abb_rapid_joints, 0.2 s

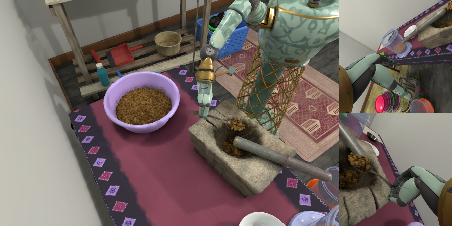R joints 135 16 -22 76 -111 27 103, 542 -329 187, 21 6 -98, 98 -3 21, 0, tips 15 28 90, 16 46 92, 4 30 87. L joints 147 38 63 110 100 71 -114, 407 124 279, 0 0 -100, -100 0 0, 81, tips 13 10 103, 18 -89 104, 3 -89 105. Torso joints 556. Camera 993 -327 770, -59 -16 -79, -23 97 -3
T_ROB_R: MoveAbsJ [135.4,15.6,-22.2,75.9,-110.9,26.6,102.5], vmax, fine, tool0;
T_ROB_R: g_MoveTo 0.0;
T_ROB_R: Set_thumb [15.2,27.6,89.8];
T_ROB_R: Set_index [16.1,45.9,92.1];
T_ROB_R: Set_middle [3.8,30.4,86.8];
T_ROB_L: MoveAbsJ [146.5,38.5,62.6,110.0,99.6,71.1,-113.7], vmax, fine, tool0;
T_ROB_L: g_MoveTo 80.6;
T_ROB_L: Set_thumb [12.7,10.3,103.3];
T_ROB_L: Set_index [17.8,-89.0,104.3];
T_ROB_L: Set_middle [3.5,-89.5,105.3];
Set_torso [555.5];

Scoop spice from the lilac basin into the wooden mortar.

T_ROB_R: MoveAbsJ [135.9,13.9,-21.4,75.7,-111.6,24.0,96.5], vmax, fine, tool0;
T_ROB_R: Set_thumb [15.0,29.3,89.0];
T_ROB_R: Set_index [16.3,43.9,90.6];
T_ROB_R: Set_middle [3.7,30.6,87.4];
T_ROB_L: MoveAbsJ [146.6,38.5,62.6,110.1,99.6,71.1,-113.7], vmax, fine, tool0;
